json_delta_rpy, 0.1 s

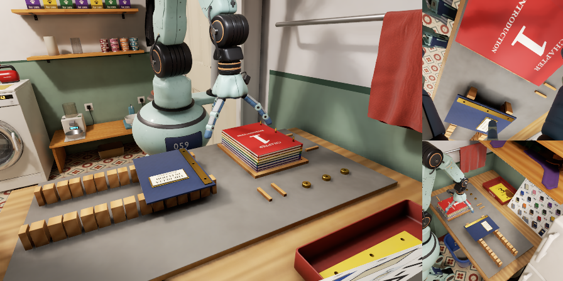R 290 70 115, -2 2 -100, 100 0 -2, 142, tips 0 -106 130, 93 53 131, -93 53 131. Base. Camera 884 -243 363, -84 36 -40, 41 91 -4

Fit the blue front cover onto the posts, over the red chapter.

{"arm": {"position": {"x": 2.5, "y": -23.2, "z": 1.1}}}
